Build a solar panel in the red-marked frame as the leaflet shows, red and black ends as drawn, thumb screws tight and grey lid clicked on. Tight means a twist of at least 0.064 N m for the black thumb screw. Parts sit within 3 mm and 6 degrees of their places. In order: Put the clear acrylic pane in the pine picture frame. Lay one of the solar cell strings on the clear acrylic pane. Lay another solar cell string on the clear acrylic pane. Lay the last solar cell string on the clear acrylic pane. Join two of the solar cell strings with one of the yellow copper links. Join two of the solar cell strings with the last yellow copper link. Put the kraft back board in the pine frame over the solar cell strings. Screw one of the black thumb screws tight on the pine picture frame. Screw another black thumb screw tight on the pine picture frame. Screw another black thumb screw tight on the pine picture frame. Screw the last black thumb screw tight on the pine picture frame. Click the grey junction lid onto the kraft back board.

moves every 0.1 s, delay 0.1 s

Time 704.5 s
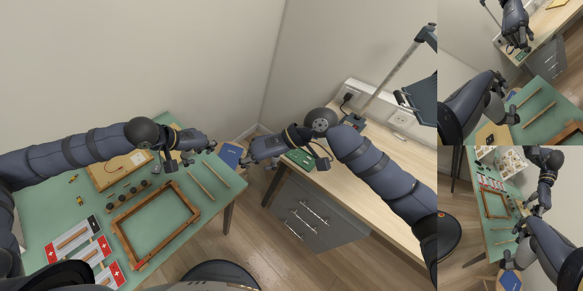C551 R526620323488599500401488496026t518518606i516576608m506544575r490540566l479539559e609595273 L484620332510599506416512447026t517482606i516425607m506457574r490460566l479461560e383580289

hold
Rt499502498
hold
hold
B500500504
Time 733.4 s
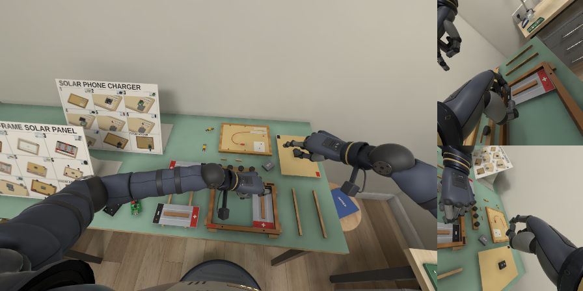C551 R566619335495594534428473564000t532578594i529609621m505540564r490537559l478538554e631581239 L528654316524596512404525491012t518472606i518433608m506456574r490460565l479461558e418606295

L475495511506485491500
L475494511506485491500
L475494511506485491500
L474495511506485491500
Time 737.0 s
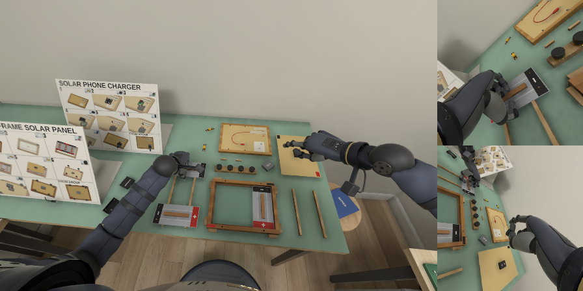C551 R566619335495594534428473564000t532578594i529609621m505540564r490537559l478538554e630581239 L463666348500600501492501400012t518472606i518434607m506456574r490460566l478461559e417626257

hold
Lt499500500
Lt500496500i500504501
Lt500495500
Li500504500
Li500505500
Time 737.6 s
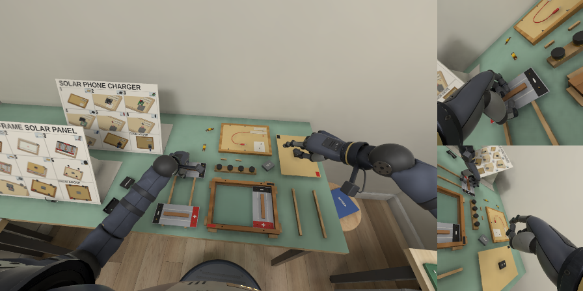C551 R566619335495594534428473564000t532578594i529609621m505540564r490537559l478538554e630581239 L463666349500600501492501400008t517469606i518437607m506456574r490460566l478461559e417626257

Lt500499500
Lt500498500i500502500
Lt500497500i500498500
Lt500497500
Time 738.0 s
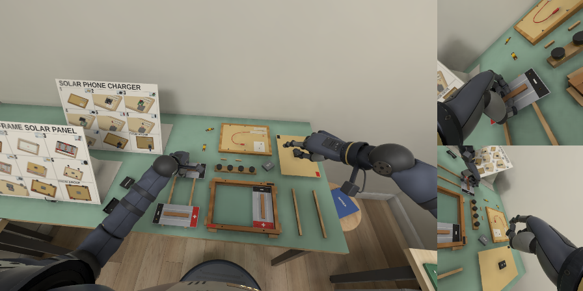C551 R566619335495594534428473564000t532578594i529609621m505540564r490537559l478538554e630581239 L463666349500600501492501400003t517466606i518440607m506456574r490460566l478461559e417626257

Lt500497500
hold
Lt500501500i500501500
Lt500499499i500503499m500501498r500500498l500500499
R500500500 Lt500498498i500504499m500500497r500500497l501500497
Lm500500497r500500497
Lt501497499m500500497r500500497l501499497
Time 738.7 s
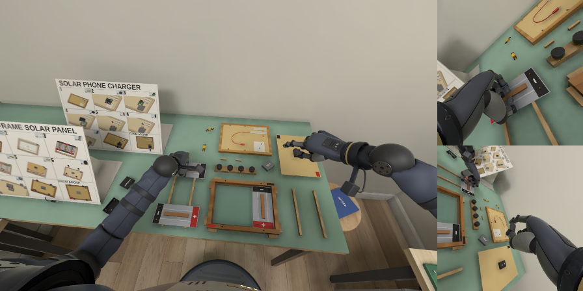C551 R566619335495594534428473564000t532578594i529609621m505540564r490537559l478538554e630581239 L463666348500600501492501400001t517464605i518440607m506456572r490460564l479461557e417626256

Lm500500497r500500497
Lm500500497r500500497l500500498
Li500503499m500500497r500500497l500500498
Lm500500497l500499498
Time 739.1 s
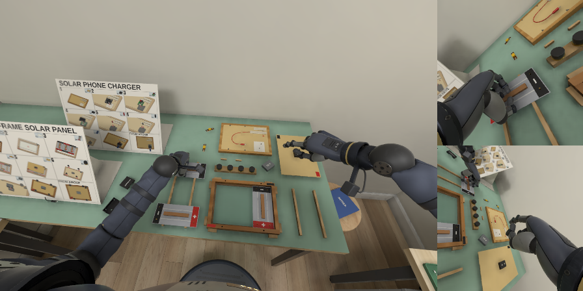C551 R566619335495594534428473564000t532578594i529609621m505540564r490537559l478538554e630581239 L463666348500600501492501400001t518464606i518440607m506456568r490460560l479460554e417626257

Lm500500497r500499497l500499498
hold
Lm500499498l500499498
Lm500499498r500499499
hold
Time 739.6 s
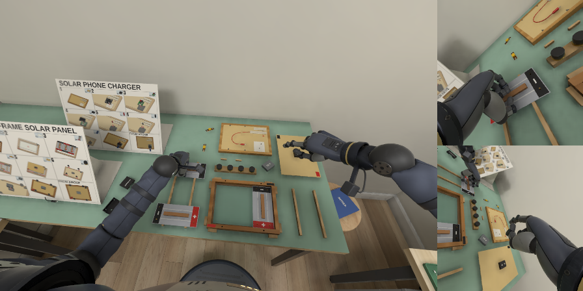C551 R566619335495594534428473564000t532578594i529609621m505540564r490537559l478538554e630581239 L463666348500600501492501400001t518464606i518440607m506455564r490459557l478458551e417626257

hold
L500500500t500496498i500504499r499499499
hold
Li501504499
hold
Lt501495498i501505498
hold
L500500500
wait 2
L500498500
L500495500
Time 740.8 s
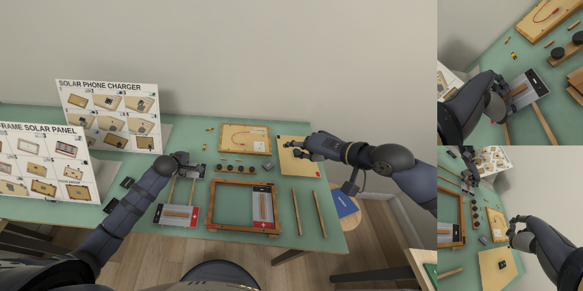C551 R566619335495594534428473564000t532578594i529609621m505540564r490537559l478538554e630581239 L463666348500600501492501400001t518464606i518440607m506455563r490458556l478458551e417626257

L499492500
L500489500
L504484498500503500500e494497506
L509480494500507500500
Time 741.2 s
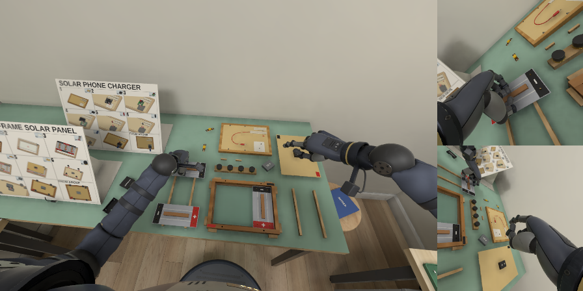C551 R566619335495594534428473564000t532578594i529609621m505540564r490537559l478538554e631581239 L463663348500600501492501400001t518464606i518441607m506455563r490458556l478458551e417625257

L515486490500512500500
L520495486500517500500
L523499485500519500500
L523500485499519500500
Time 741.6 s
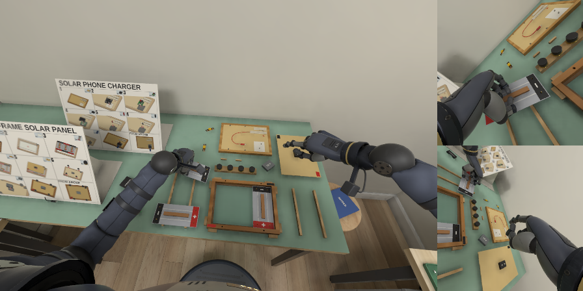C551 R566619335495594534428473564000t532578594i529609621m505540564r490537559l478538554e631581239 L469657344500600501475501403001t518464606i518441607m506455563r490458556l478458551e413624259

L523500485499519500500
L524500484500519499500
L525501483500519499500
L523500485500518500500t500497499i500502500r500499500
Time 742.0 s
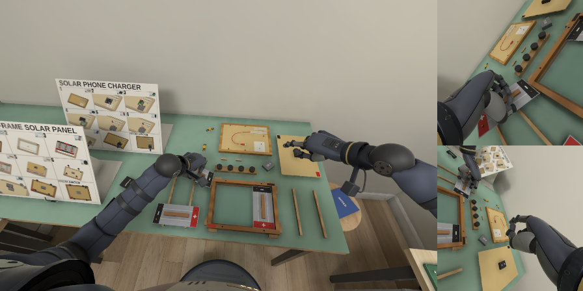C551 R566619335495594534428473564000t532578594i529609621m505540564r490537559l478538554e631581238 L480657338500600501448500414000t518461605i519444606m506455563r490458556l478458551e411622261

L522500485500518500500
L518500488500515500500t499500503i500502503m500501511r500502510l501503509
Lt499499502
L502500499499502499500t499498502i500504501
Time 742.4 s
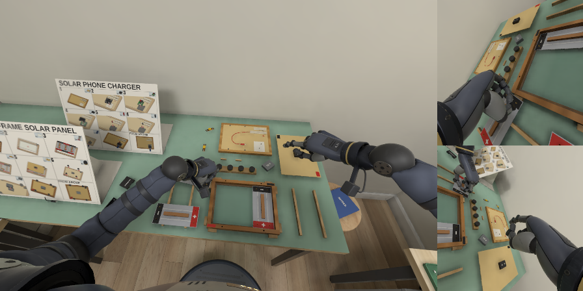C551 R566619335495594534428473564000t532578594i529609621m505540564r490537559l478538554e631581239 L489657331499600501428500430000t518459605i519445607m507456566r490458559l479460553e411621264

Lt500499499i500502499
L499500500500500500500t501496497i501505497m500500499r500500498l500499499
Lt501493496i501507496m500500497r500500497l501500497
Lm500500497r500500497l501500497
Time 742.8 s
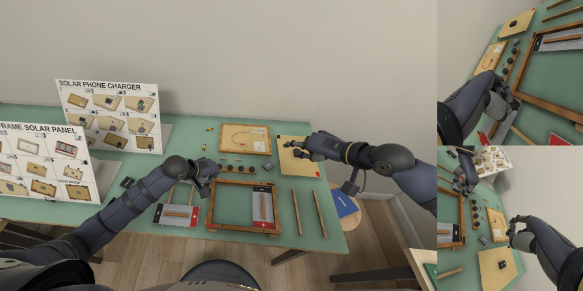C551 R566619335495594534428473564000t532578594i529609621m505540564r490537559l478538554e631581239 L489657331500600500427500432000t517458606i519447608m507456573r490459565l479461559e411621265

Lt501494497m500500498r500500498
L496499502500497500500t501497498i501503497l500499499
L491499505500492500500t500505500i499495499m500500501r500500501l500500501
L485498507500487500500t500512501i499488499m500501503r500500502l500500502
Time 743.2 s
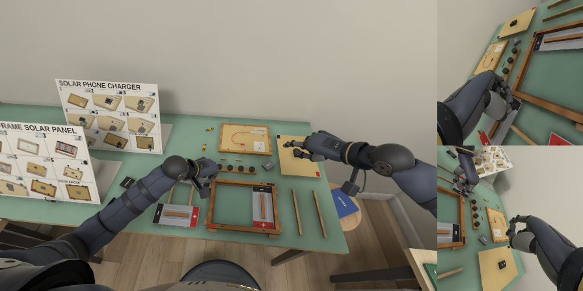C551 R566619335495594534428473564000t532578594i529609621m505540564r490537559l478538554e630581239 L489657332500600501428500431000t518458606i519447608m507456570r490459562l479461556e411621264

L481497509500483500500t500513501i499488501r500501503
L479496511500481500500m499500502r500500502l500500502
L479497511500481500500i499497500m499499502r500500502
L479497511500481500500m500499501
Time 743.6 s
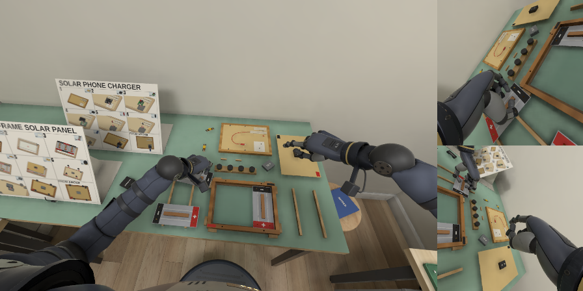C551 R566619335495594534428473564000t532578594i529609621m505540564r490537559l478538554e631581239 L481656335500600500446500416010t518471607i518435608m506457573r490460565l479461558e411622261

L479497510500482500500
L482499509500484500500
L486503507500488501500
L492506504500493501500
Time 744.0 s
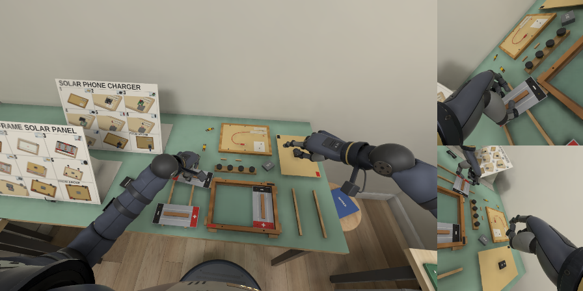C551 R566619335495594534428473564000t532578594i529609621m505540564r490537559l478538554e631581239 L472655340501600500471500404012t518472607i517434608m506456574r490460566l479461559e412624258

L497509502
L500508500
hold
hold
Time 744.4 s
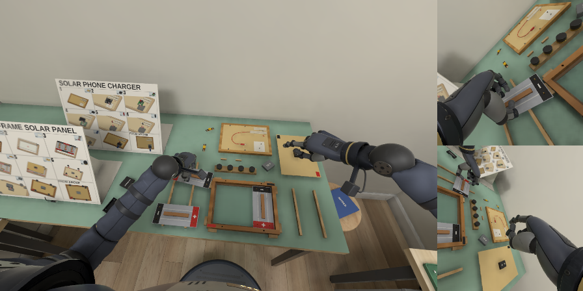C551 R566619335495594534428473564000t532578594i529609621m505540564r490537559l478538554e631581239 L470658341500600500477500403012t518472607i517434608m506456574r490460566l479461559e413624256

L500507499500501500500
L500514498
L500516498500501500500
L501513498
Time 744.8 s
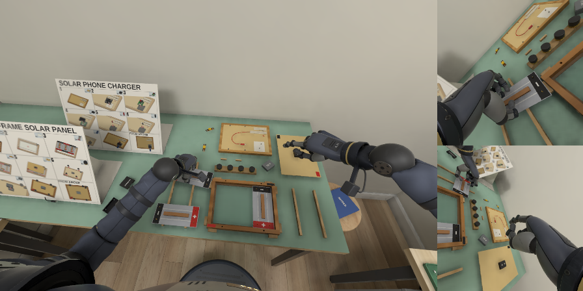C551 R566619335495594534428473564000t532578594i529609621m505540564r490537559l478538554e630581239 L470661340500600500476500403012t518472607i517434608m506456574r490460566l479461559e413625255

L500510499
L500507500
hold
hold
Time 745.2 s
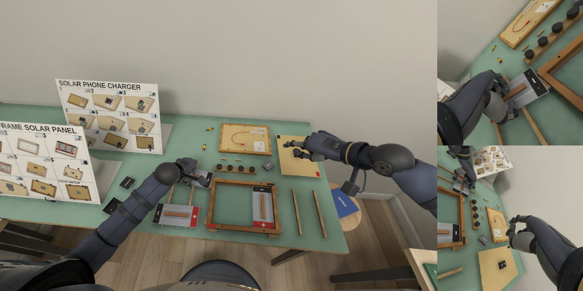C551 R566619335495594534428473564000t532578594i529609621m505540564r490537559l478538554e631581239 L470665340500600500475500403011t518472607i517434607m506456574r490460566l479461559e414625254

Lt500496500i500504501
Lt500495500
Li501505501
Li501505500
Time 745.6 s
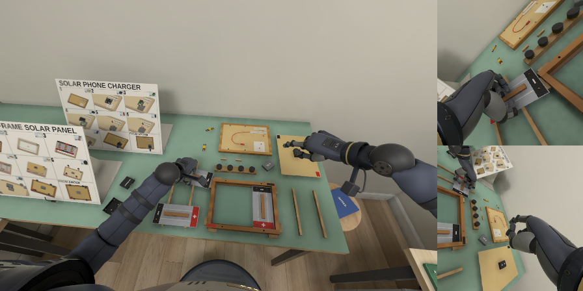C551 R566619335495594534428473564000t532578594i529609621m505540564r490537559l478538554e630581239 L470665340500600500475500403006t518468606i518438608m506456574r490460566l479461559e414625254

Lt500499500i501505500
Lt500498500i500505500
Lt500500499i499500500
Lt500499499i500501499m500500499r500500499
Lt501497498i501503498m500500497r500500497l501500497
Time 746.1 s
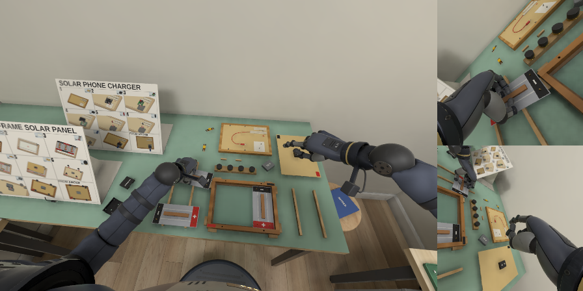C551 R566619335495594534428473564000t532578594i529609621m505540564r490537559l478538554e630581239 L470665340500600500475500403002t517467606i518442607m506456574r490460566l479461559e414625254

hold
Lt500496499i500504499m500500497r500500497
Lm500500497r500500497l501500497
Lm500500497
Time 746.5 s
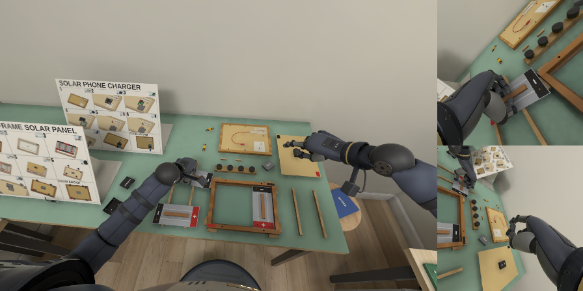C551 R566619335495594534428473564000t532578594i529609621m505540564r490537559l478538554e631581239 L470665340500600500475500403001t518466606i518443607m507456570r490460563l479461556e414625254

Lm500500497r500500497l500500498
Li501504498m500500497r500499497l500500498
hold
Lm500500497r500499498l500499498
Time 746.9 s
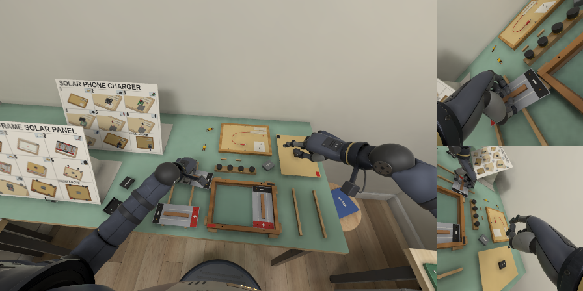C551 R566619335495594534428473564000t532578594i529609621m505540564r490537559l478538554e631581239 L470665340500600500475500403001t518466606i519443607m507456566r490459559l479461553e414625254

hold
L500499499
L500497499t500496498m500499498r500499498l500499499
L500493500
L500489501500501500500
